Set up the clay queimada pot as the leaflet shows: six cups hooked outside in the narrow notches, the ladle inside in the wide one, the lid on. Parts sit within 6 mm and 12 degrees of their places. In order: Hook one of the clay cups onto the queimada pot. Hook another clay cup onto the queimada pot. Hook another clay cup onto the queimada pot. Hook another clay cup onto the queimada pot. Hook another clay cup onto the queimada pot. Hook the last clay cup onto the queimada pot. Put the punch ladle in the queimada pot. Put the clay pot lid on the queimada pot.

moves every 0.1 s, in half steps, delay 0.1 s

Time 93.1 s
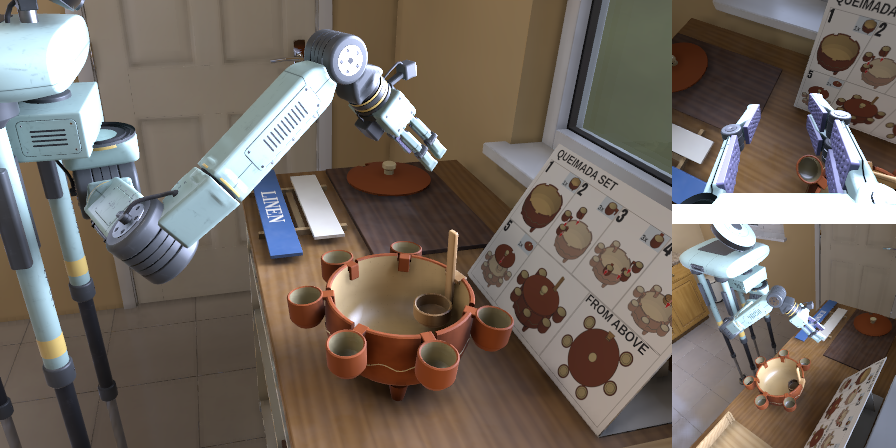C528 R533585490557571541560499420054e438597425

R496500608502490499500
R496500608503490501500
R495500610501490502500
R494500609500492500500
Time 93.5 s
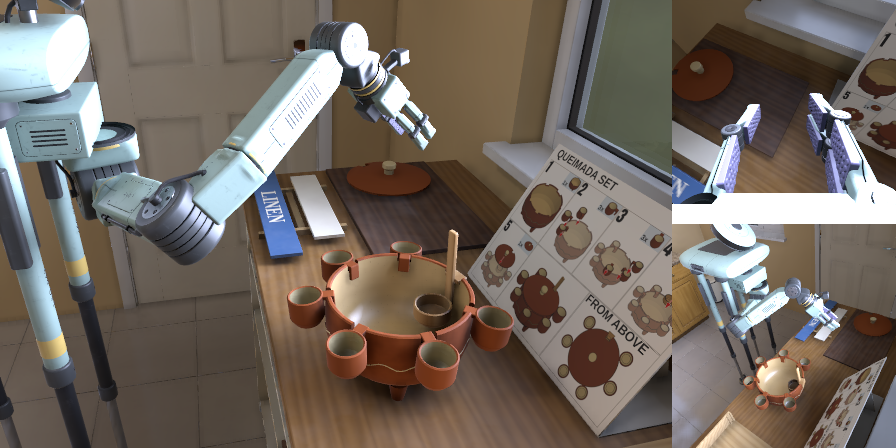C528 R532585514553571546565500424054e447593433

R494504609502492499500
R495506610502490499500e549490551
R496514608500490500500
R496520608500490500500
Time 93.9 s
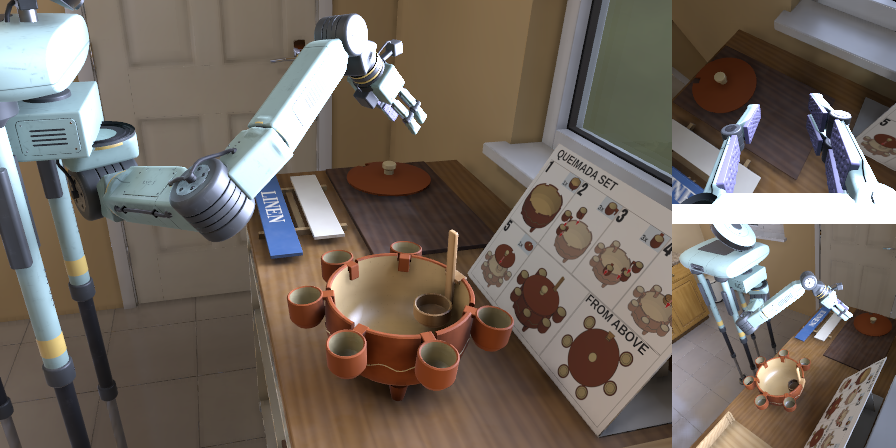C528 R531587538550571549570500429054e457589443

R496528603502490499500
R495536601502490499500
R495544597502492499500
R495550594502492499500
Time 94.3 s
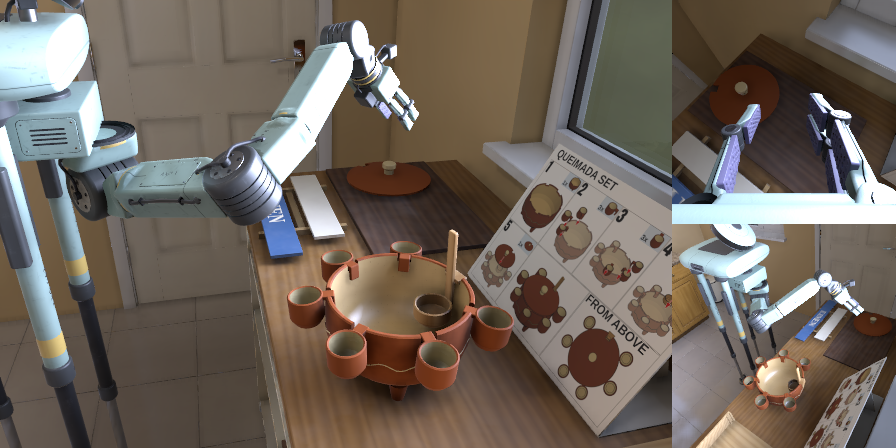C528 R530595560547571553575500434054e465590455

R495558590500490500500
R497564584500490500500
R498572582502490499500
R497574577502492499500
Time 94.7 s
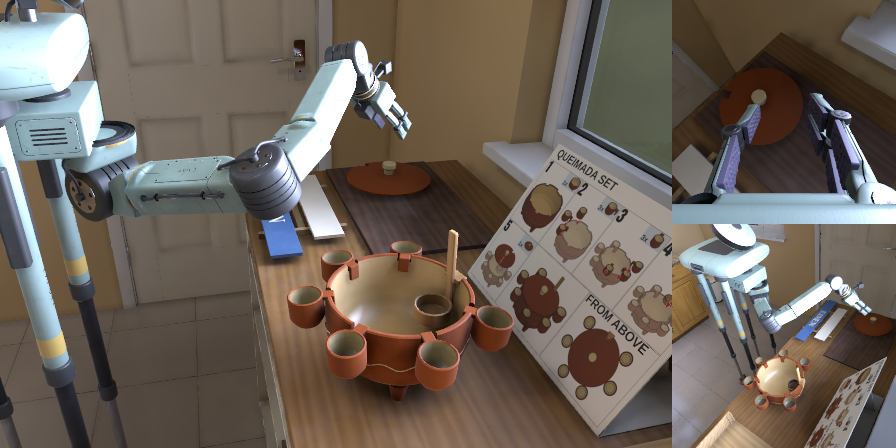C528 R529609580543571556580500440054e472594466

R495576574502492499500
R496574571500492500500
R498556554500494500500
R500538537502496499500
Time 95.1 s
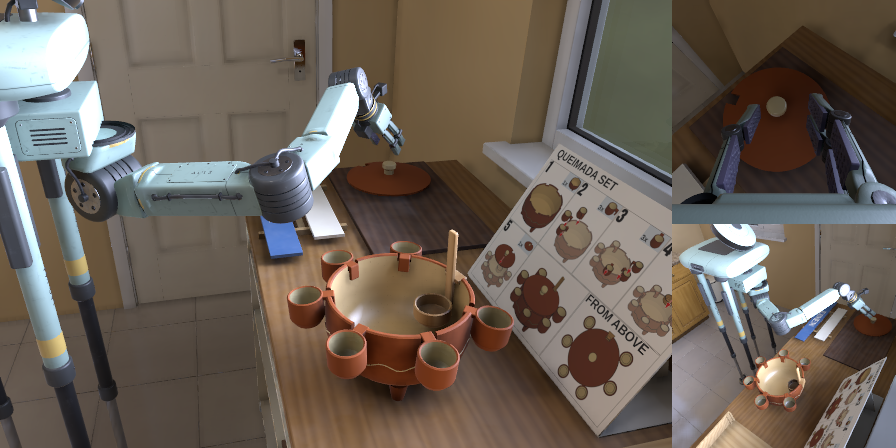C528 R529624595539571559583500444054e476601475

R500520516
hold
hold
hold
R503514505
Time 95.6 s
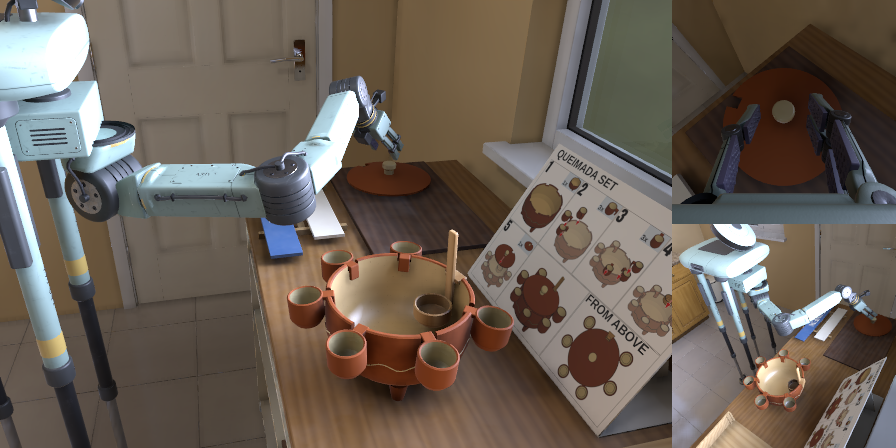C528 R528626597539570559583500445054e477602477

R507530512
R509538516
R511538515
R510534513
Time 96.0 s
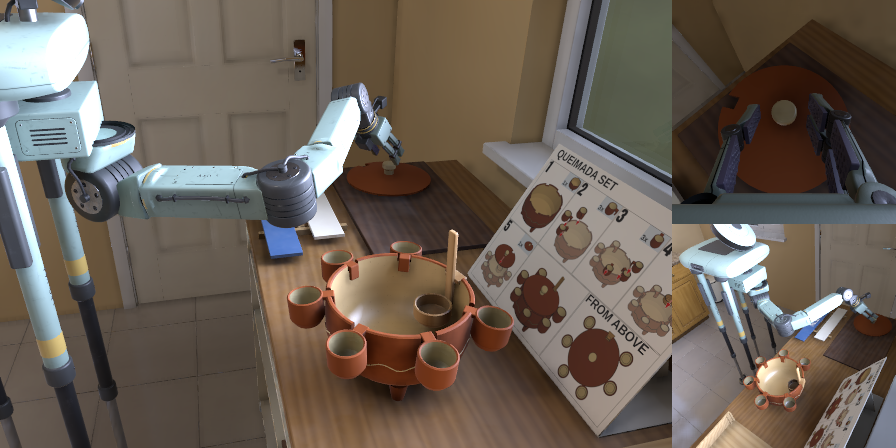C528 R530632600539570559583500445054e478606479

R507528512
R505522509
R504518507
R504512503
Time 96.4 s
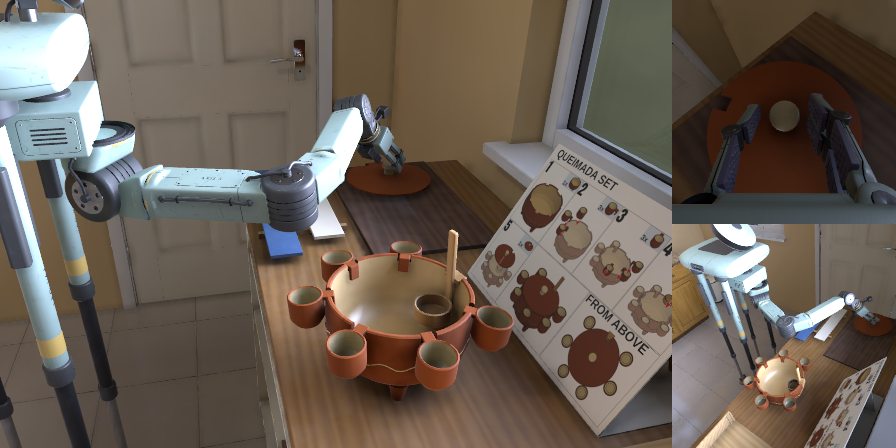C528 R531638602539570559583500445054e479609481

hold
hold
R500498500499500498469
hold
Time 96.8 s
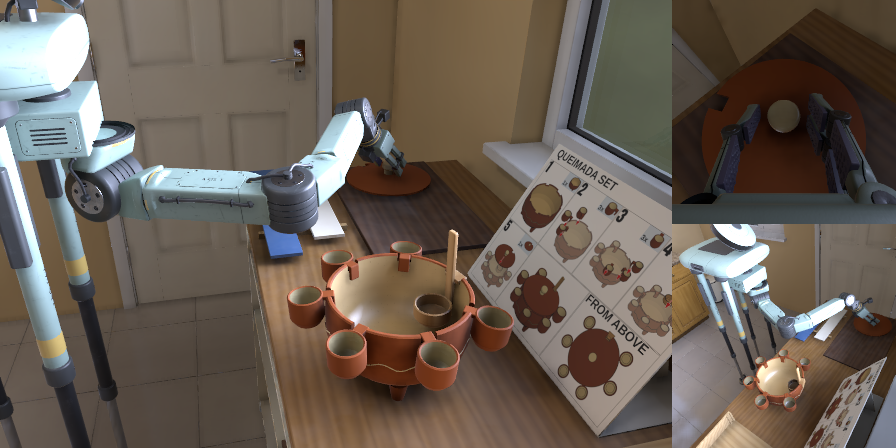C528 R532639602539570559583500445054e479609481

hold
hold
hold
hold
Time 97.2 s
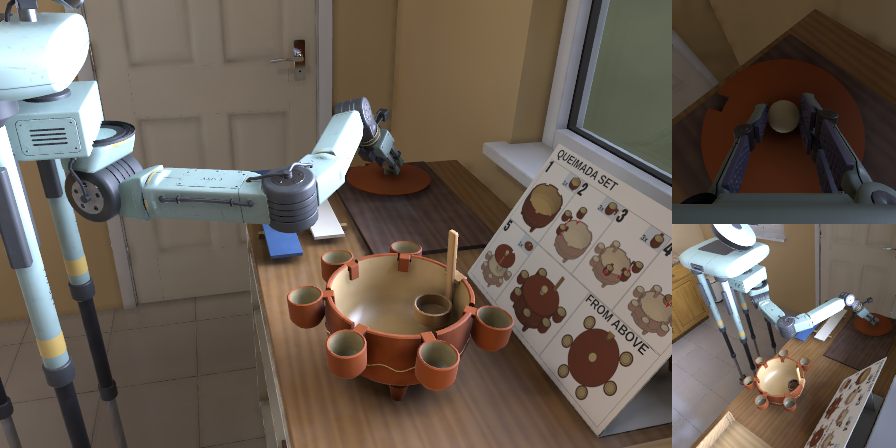C528 R532639602540570559583500445035e479609481

hold
hold
hold
hold
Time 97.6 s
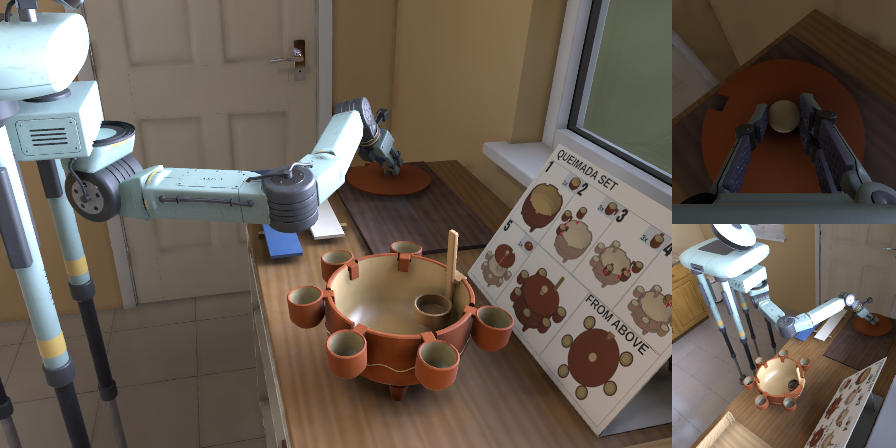C528 R532639602540570559583500445034e479609481

R500478500
R498456497
R490436483502506499500
R479432463500512500500
